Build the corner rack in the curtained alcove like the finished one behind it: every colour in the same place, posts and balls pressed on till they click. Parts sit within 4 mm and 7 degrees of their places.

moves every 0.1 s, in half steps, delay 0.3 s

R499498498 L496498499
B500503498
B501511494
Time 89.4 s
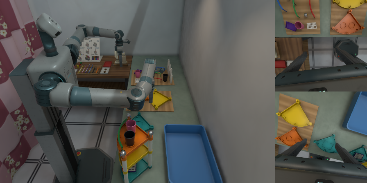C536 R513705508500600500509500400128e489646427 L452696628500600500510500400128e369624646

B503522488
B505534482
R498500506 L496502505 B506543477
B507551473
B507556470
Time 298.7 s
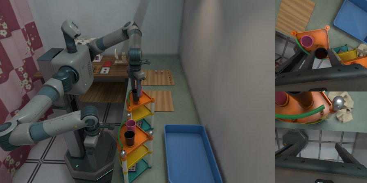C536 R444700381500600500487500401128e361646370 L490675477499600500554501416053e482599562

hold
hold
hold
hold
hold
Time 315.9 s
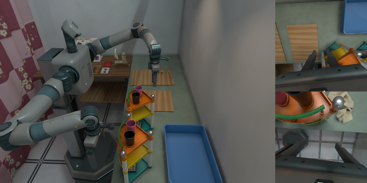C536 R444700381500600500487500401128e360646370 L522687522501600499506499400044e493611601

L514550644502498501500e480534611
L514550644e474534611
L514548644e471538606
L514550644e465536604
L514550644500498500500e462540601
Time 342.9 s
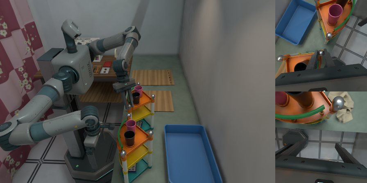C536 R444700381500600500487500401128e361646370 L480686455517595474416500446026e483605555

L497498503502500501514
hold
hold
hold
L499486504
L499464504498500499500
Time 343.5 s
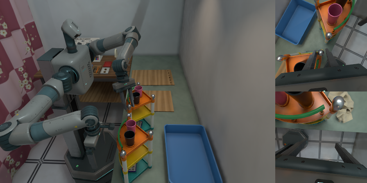C536 R444700381500600500487500401128e361646370 L479686455517595474416500446040e483605555

L494434507e488468507
L486406511e482454513
L468398524500500500510e475442520
L441410543
L417434561500500500517
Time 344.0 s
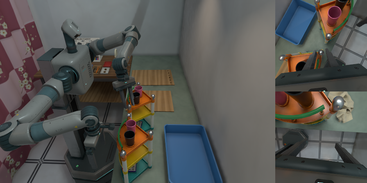C536 R444700381500600500487500401128e361646370 L480682455517595474416500446040e482603556

L401456573
L395470580
L393478581e477450537
L401482573e476452533
L417488561
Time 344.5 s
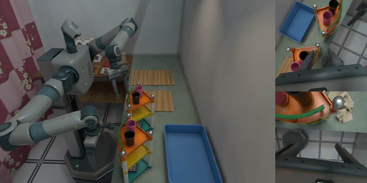C536 R444700381500600500487500401128e361646370 L469666463517595473416500446059e478591563

L441490545
hold
L485498514
hold
hold
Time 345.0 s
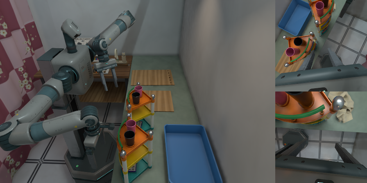C536 R444700381500600500487500401128e361646370 L451662476518595473416501446059e474582570

hold
hold
hold
hold
hold
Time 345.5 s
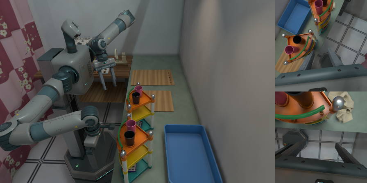C536 R444700381500600500487500401128e361646370 L449662477517595474416500446059e473582571

hold
hold
hold
hold
L497498503
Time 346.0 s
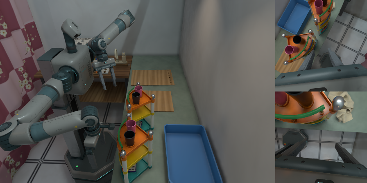C536 R444700381500600500487500401128e361646370 L449662477517595474416500446059e473582571

done
